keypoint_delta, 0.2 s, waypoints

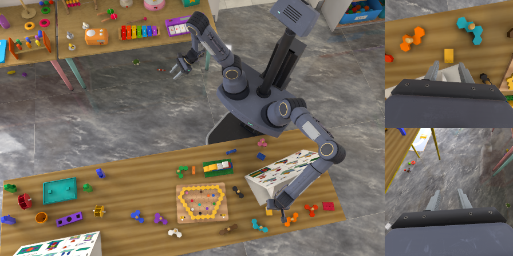R -76 1633 1093, -66 68 -32, -44 0 90, 42. L 486 1722 290, 0 100 -4, -100 0 3, 48. Base. Camera 2579, 2 91 41, 100 -2 0

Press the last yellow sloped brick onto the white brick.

R500500500 L500529497500500502500500511 B500500500
